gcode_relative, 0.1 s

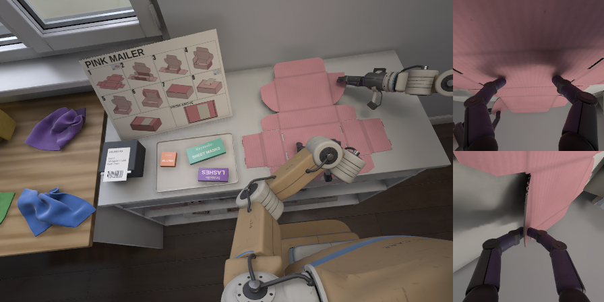R 646 -115 824, 59 59 -56, -15 75 64, 0, tips 0 -11 145, 0 3 145. L 442 17 777, 63 0 -77, 0 100 0, 80, tips 0 49 146, 0 -47 146. Base. Camera 108 282 1559, 40 4 -91, -9 -99 -8

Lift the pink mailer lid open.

T1 G91 G1 X-8.0 Y-0.2 Z11.3 A-0.4 B-3.2 C2.2 S0.0
T2 G91 G1 X0.0 Y0.0 Z0.0 A0.0 B0.0 C0.0 S77.0
